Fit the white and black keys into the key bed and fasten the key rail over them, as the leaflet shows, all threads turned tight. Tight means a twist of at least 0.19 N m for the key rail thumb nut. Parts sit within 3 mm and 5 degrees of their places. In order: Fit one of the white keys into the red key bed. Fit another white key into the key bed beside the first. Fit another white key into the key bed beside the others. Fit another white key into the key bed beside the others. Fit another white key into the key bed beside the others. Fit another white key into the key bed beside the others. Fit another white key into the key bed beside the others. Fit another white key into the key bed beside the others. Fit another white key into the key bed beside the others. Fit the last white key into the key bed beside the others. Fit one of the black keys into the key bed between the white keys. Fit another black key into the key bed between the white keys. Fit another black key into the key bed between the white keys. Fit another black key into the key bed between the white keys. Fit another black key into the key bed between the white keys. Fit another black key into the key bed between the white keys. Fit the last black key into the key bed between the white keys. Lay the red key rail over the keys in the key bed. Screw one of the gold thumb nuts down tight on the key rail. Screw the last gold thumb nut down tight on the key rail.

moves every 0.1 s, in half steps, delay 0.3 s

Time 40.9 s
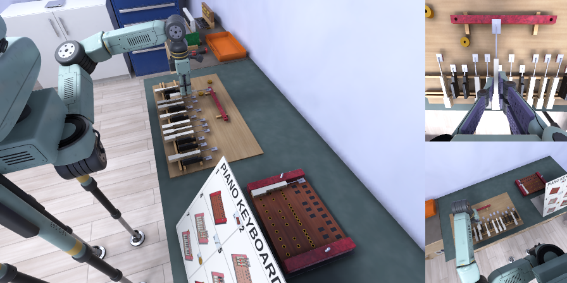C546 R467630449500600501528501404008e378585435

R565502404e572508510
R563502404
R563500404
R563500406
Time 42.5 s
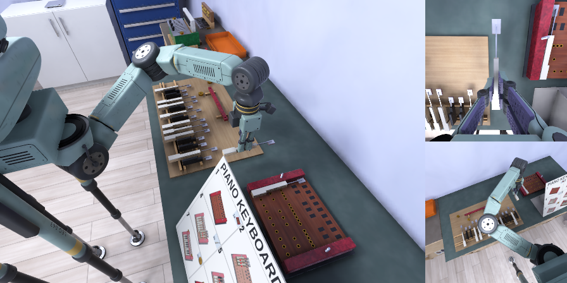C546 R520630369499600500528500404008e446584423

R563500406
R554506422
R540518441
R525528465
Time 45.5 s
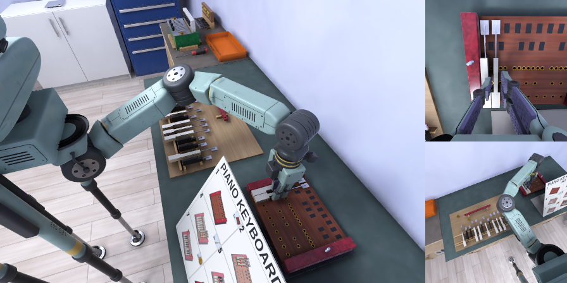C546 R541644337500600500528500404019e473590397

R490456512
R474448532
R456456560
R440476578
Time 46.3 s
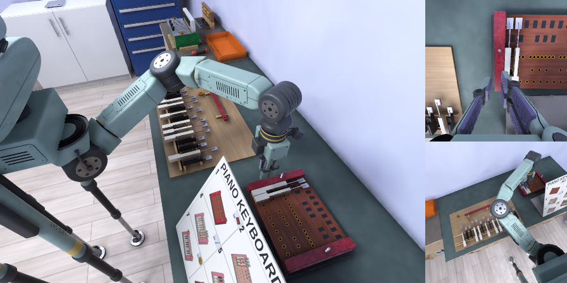C546 R531633351501600500528500404019e464584406

R430502592
R432502591
R433500589
R430500592
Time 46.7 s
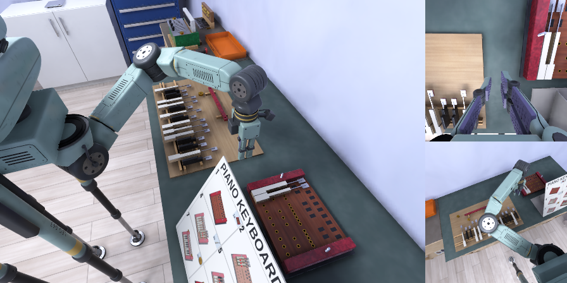C546 R516633369501600500528500404019e447584422

R430500592
R430502592
R432502591
R432500591
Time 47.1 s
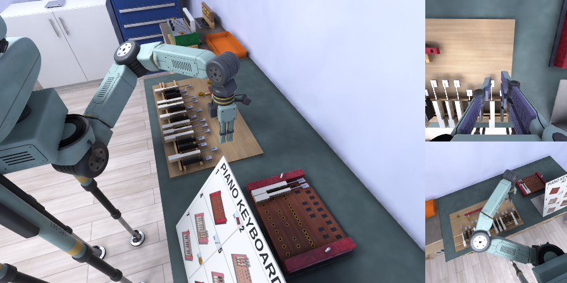C546 R502633388501600500528500404019e428586433

R430500592e410528517
R430500590e412522510
R432502591e403496497
R432500591e407488490
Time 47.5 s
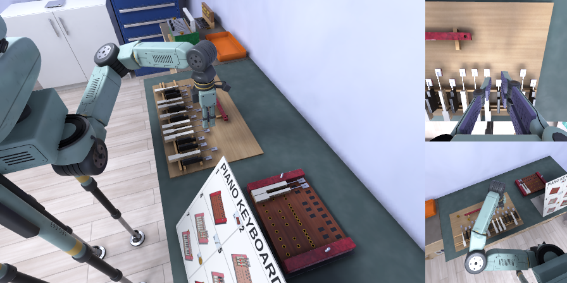C546 R487633407501600500528500404019e407590439

R430498590
R430500592
R432500591e427490479
R432500591e432484476
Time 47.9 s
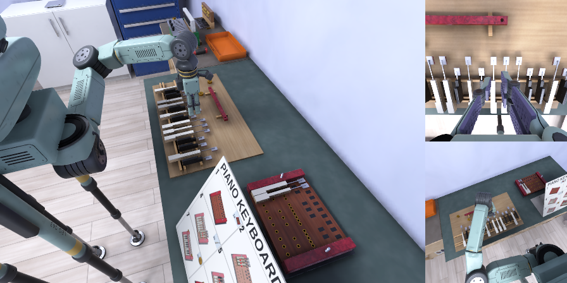C546 R473633426501600500528500404019e388592440

R433500589e441498481
R436500585
R443506575
R457512556e472504490
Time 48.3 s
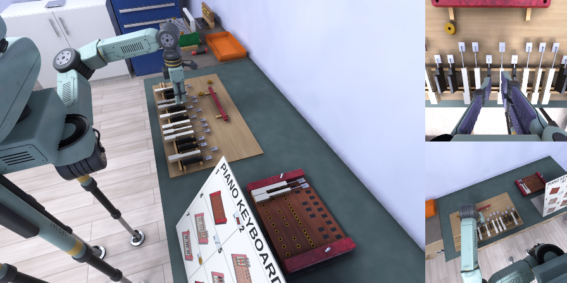C546 R459633445500600500528500404019e372592436

R473520536e481492488
R486522519e488486490
R494518507e493490494
R499512502
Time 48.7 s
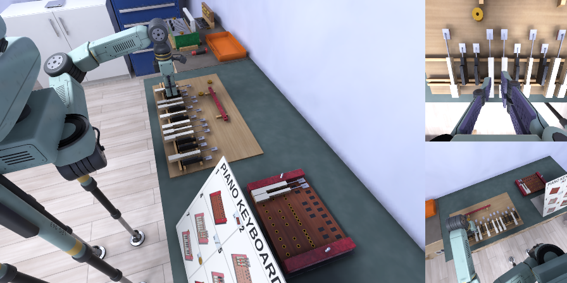C546 R448635459500600500528500404019e364594434

R500510500
R500506500
R500504500
hold
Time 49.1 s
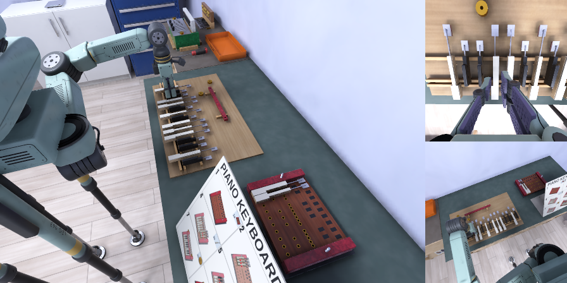C546 R447638460500600500528500404019e362592433

hold
hold
R500510500
R500520500
R500526500
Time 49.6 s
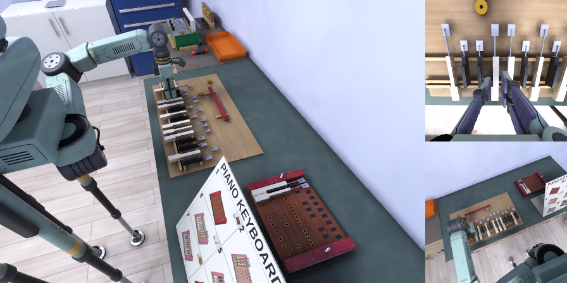C546 R447639460500600500528500404019e362593433

R500526500
R500522500
R500516500
hold
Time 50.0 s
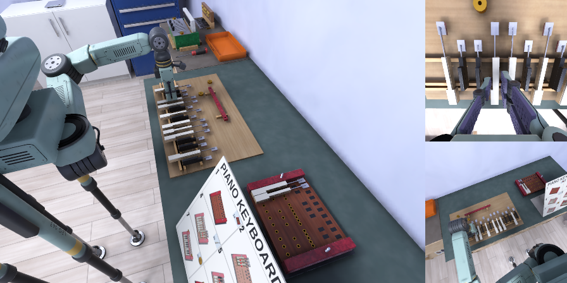C546 R447643460500600500528500404019e362594433

hold
R500500500
hold
R500500500500500500481
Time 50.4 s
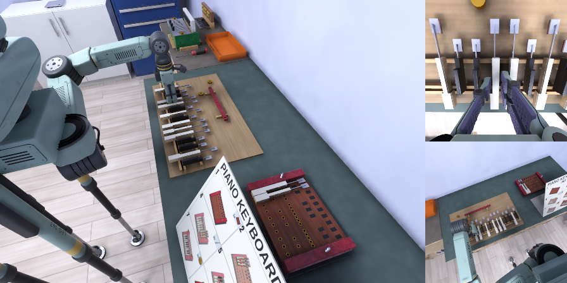C546 R447646460500600500528500404019e361596433

hold
hold
hold
hold
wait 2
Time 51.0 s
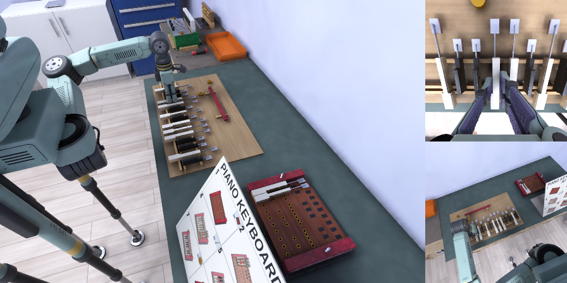C546 R447646460500600500528500404014e361596433

hold
R500498500
R500482500
R502460499
